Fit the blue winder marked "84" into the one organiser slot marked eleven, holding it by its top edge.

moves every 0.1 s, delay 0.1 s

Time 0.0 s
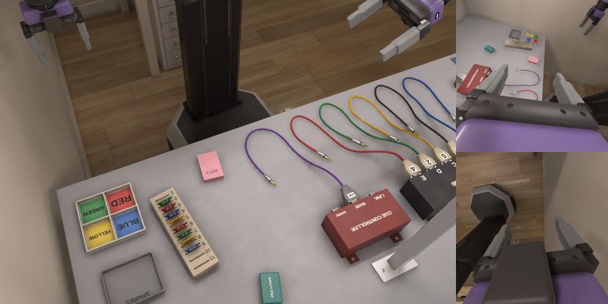C555 R407646423500600500411500454094e486564418 L568616398420548464457496590094e614561496

hold
Re497490505
Re491476514
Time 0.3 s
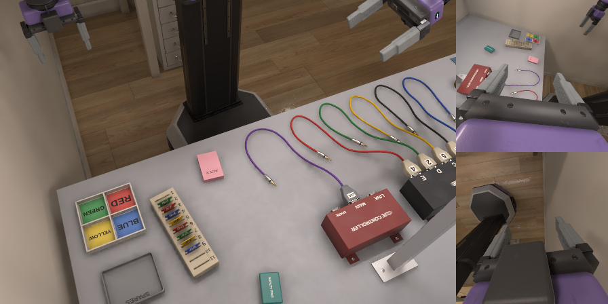C555 R407646423500600500411500454094e486563418 L568616398420548464457496590094e614561496

Re486464522
Re482461526
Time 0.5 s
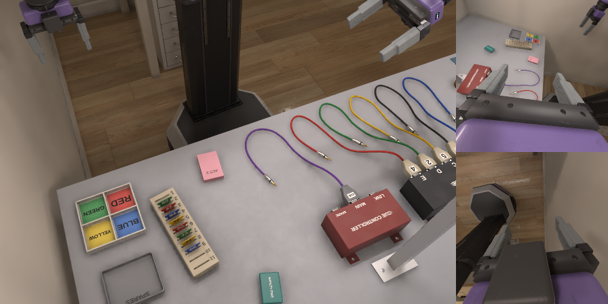C555 R407647423500600500411500454094e484557422 L568616397420548464457495590094e614561496

Re480462528
Re478464530
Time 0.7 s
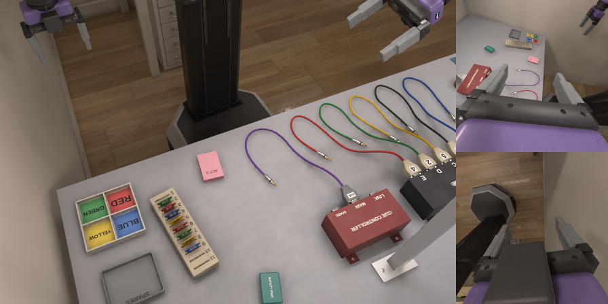C555 R407647423500600500411500454094e480550427 L568616398420548464457496590094e614561496

Re476467531
R500499500500500500460e475471531
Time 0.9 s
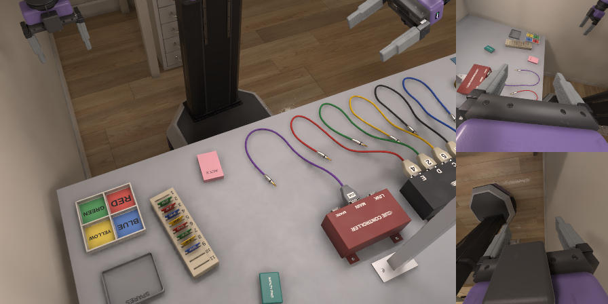C555 R407647423500600500411500454094e476544432 L568616398420548464457495590094e614561496

R504500494499500500460e482479525
R511502485497500499462e492489516
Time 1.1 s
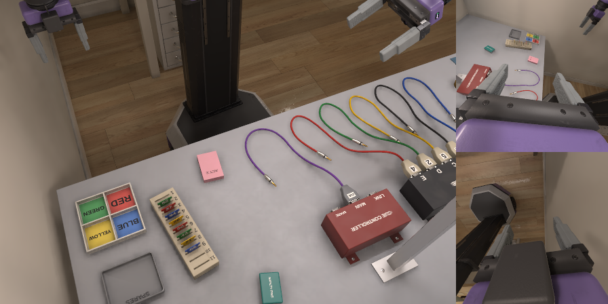C555 R407646423500600500411500454055e472540437 L568616398420548464457496590094e614561496

R521504472496499498500e503497507
R530505460494499496500
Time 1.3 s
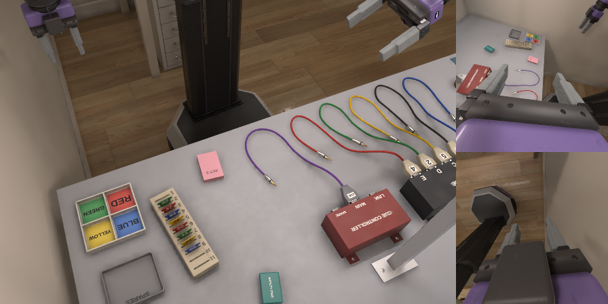C555 R410647419501600497411500454047e472539439 L568616398420548464457496590094e614561496

R536505452493499496500
R539505448492499496500
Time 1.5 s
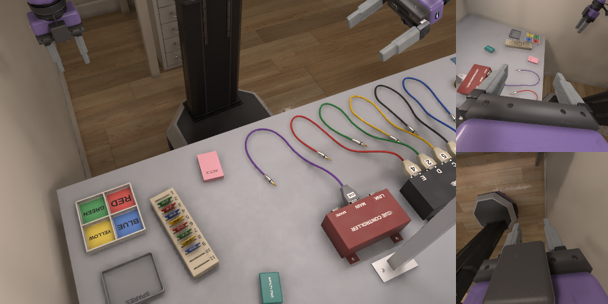C555 R418648408504600493412500453047e474540438 L568616397420548464457496590094e614561496

R540505448492498496500e512506497
R540506447492498495500e508506496
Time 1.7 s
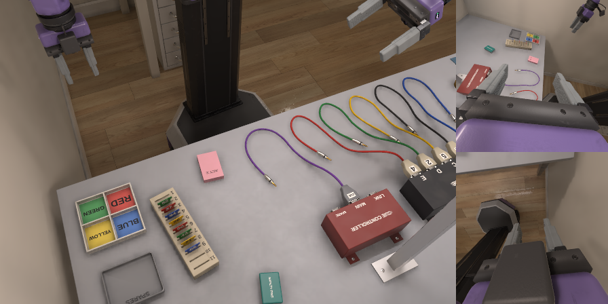C555 R424649401506599489412500452047e477541438 L568616398420548464457496590094e614561496

R540506447492498495500e506506494
R540506447492499495500e507508492
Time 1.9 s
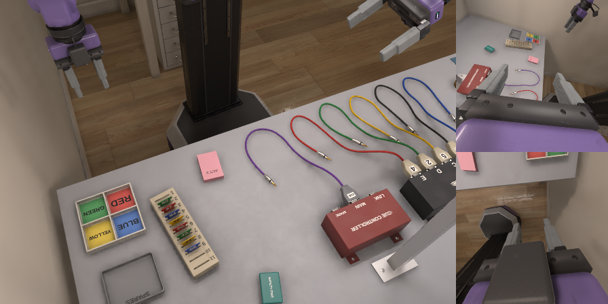C555 R431650392508599485413500451047e479542437 L568616398420548464457496590094e614561496

R540506448492499495500e507509490
R540506448492499495500e506511488
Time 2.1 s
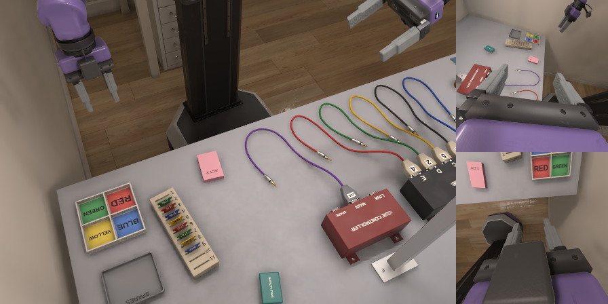C555 R438651382511597481413500451047e480544435 L568616398420548464457496590094e614561496

R539507448492499495500e506512486
R539508447492499495500e505514485
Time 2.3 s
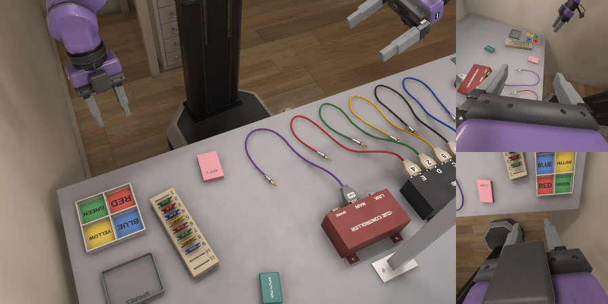C555 R445652373514596476413500450047e482546433 L568616398420548464457496590094e614561496

R539510448492499495500e504516483
R539511448492498496500e504517482
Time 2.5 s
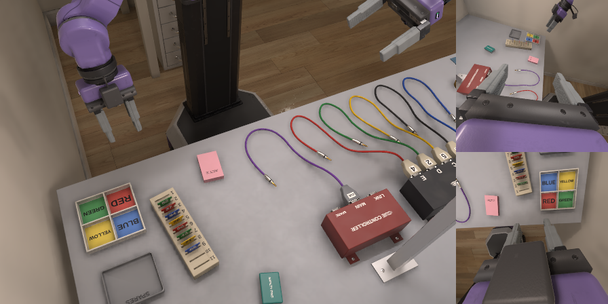C555 R452654364517595473414501449047e483549430 L568616398420548464457496590094e614561496

R538513449492498496500e504519480
R538516449492499496500e503522479
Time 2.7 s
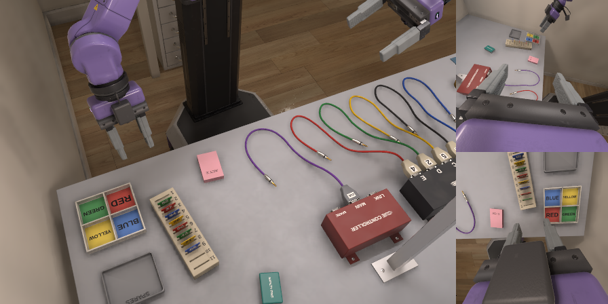C555 R459656355519593469414500448047e484552427 L568616398420548464457496590094e614561496

R535520453492499495500
R531524458492499495500
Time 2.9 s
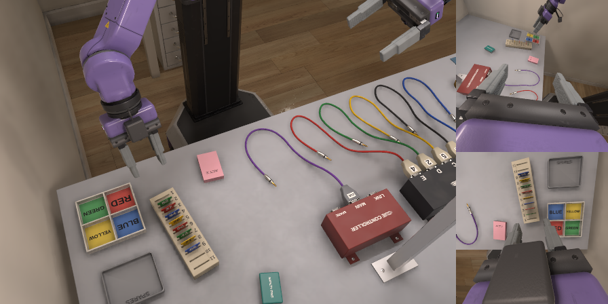C555 R465660346522591465415500448047e484556423 L568616398420548464457496590094e614561496

R523525469493499496500
R514525480494499497500
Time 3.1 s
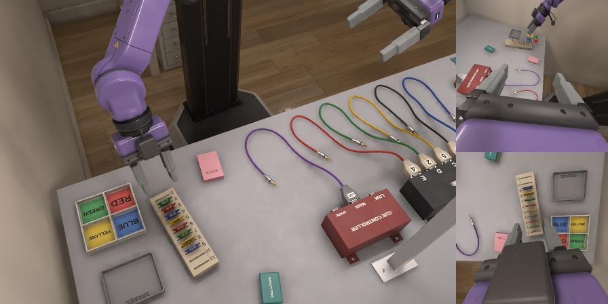C555 R470664340525589461415501447047e483560419 L568616397420548464457496590094e614561496

R507519490495499498500
hold
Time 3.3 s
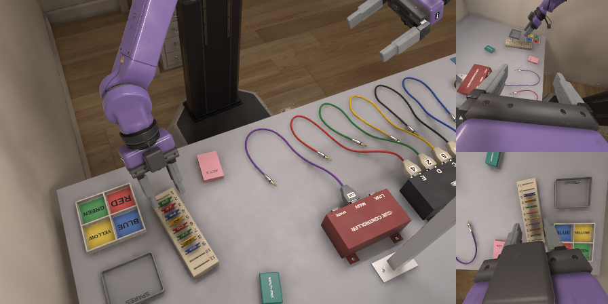C555 R472668337526587459415500447047e482563417 L568616397420548464457496590094e614561496

hold
R499501500
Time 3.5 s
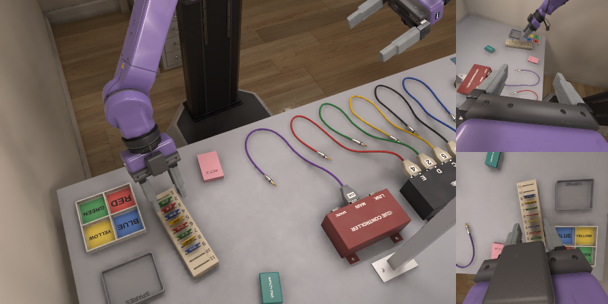C555 R472669337527587458416500446047e482563416 L568616397420548464457496590094e614561496

hold
hold
R499507500500501500500
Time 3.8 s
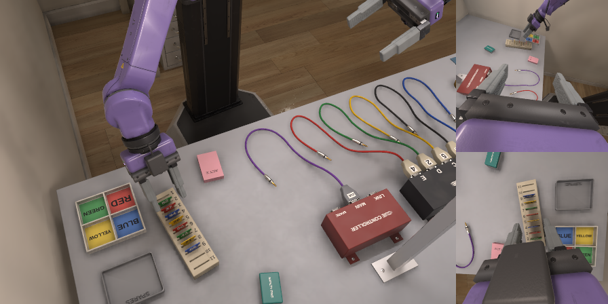C555 R472669337527587458416500446047e482563416 L568616398420548464457496590094e614561496

R500517500
R500526500
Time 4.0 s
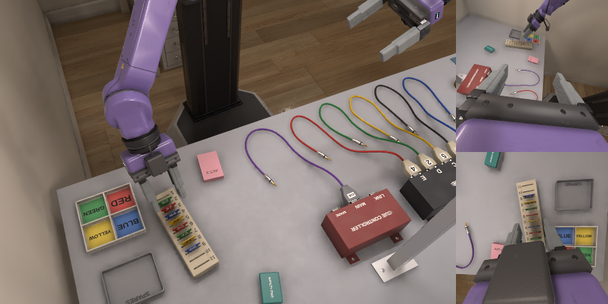C555 R472670337526587458415500447047e482565415 L568616398420548464457496590094e614561496

R500530500
R500529500
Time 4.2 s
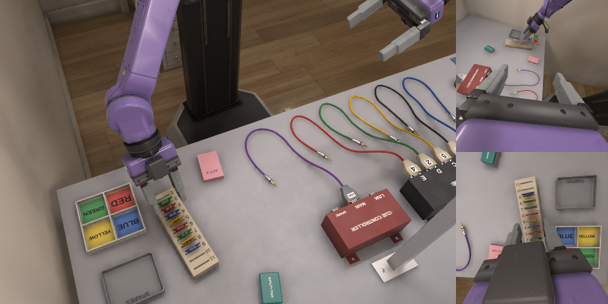C555 R472675337526587458415500447047e481568413 L568616398420548464457496590094e614561496

R500525500
R500518500
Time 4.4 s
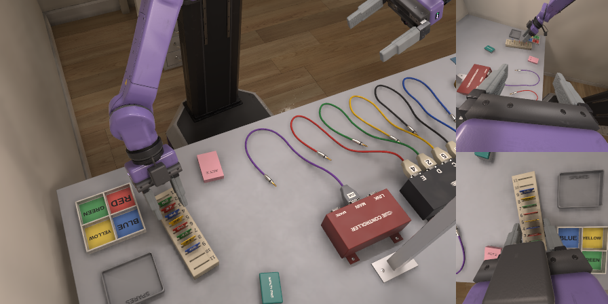C555 R472681337526587458415500447047e481571411 L568616397420548464457496590094e614561496

R500513500
R500508501
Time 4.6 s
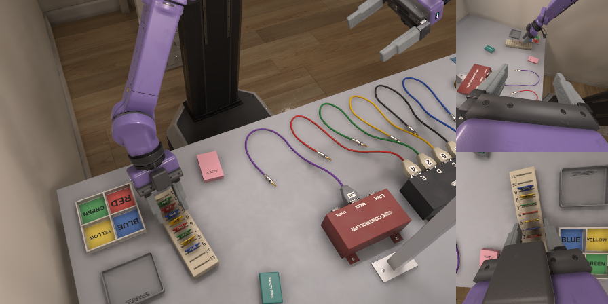C555 R472684337526587458415500447047e480573410 L568616398420548464457496590094e614561496

hold
hold
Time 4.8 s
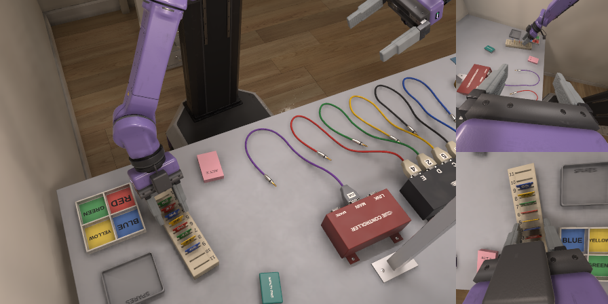C555 R472685337526587458415500447047e480573410 L568616398420548464457496590094e614561496

hold
R500500500500501500482
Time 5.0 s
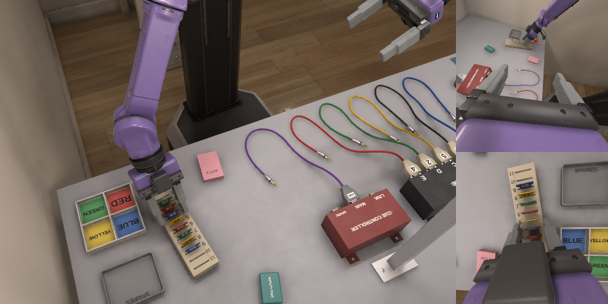C555 R472685337526587458415500447047e480573410 L568616398420548464457496590094e614561496

hold
hold
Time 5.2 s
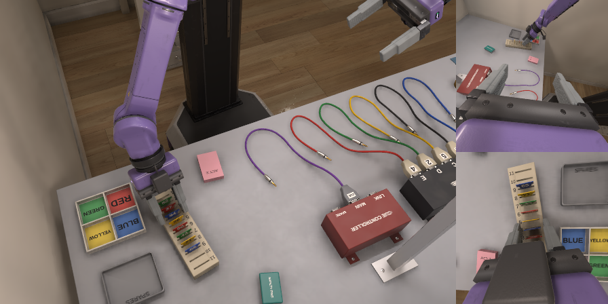C555 R472685337526587457415500448034e480573410 L568616398420548464457496590094e614561496

hold
R500499500500500500494
R500496500
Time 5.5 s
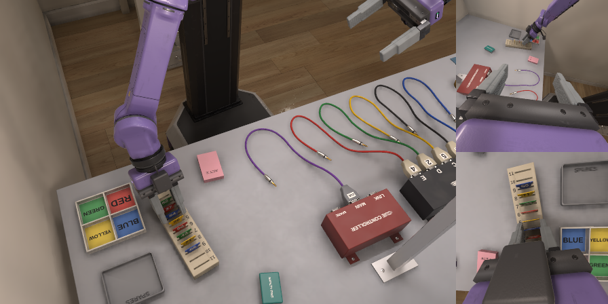C555 R472685337526587457415500448034e480573410 L568616398420548464457496590094e614561496

R500492500
R500486500
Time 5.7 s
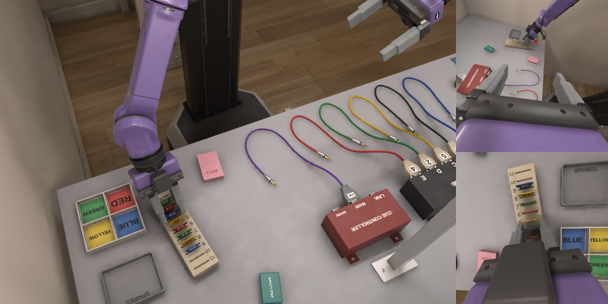C555 R472684337526587457415500448034e481573410 L568616397420548464457495590094e614561496

R500481500
R500477500
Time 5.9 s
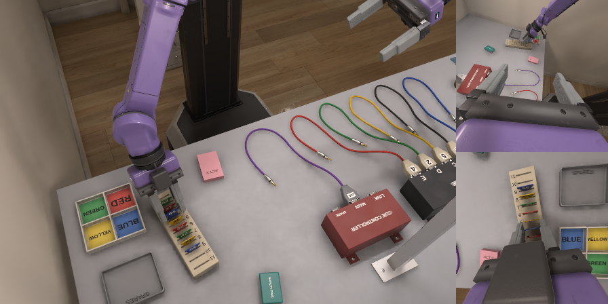C555 R472681337526587457415500448034e481571411 L568616398420548464457496590094e614561496

R501476498
R505478493
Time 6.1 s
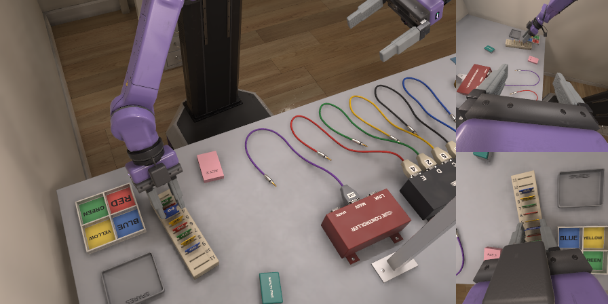C555 R472677337526587457415500448034e481568413 L568616398420548464457496590094e614561496

R509482484
R519487469
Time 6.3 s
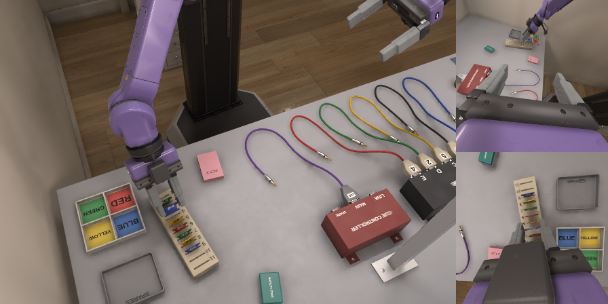C555 R474672334526587457415500448034e483567414 L568616398420548464457496590094e614561496

R527493456
R532498448
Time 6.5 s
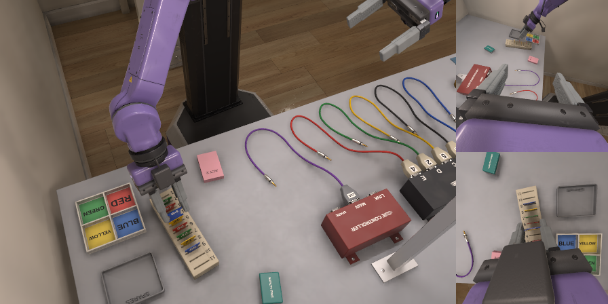C555 R478672328526587458415500448034e485571413 L568616398420548464457496590094e614561496

R532503448
R526507459
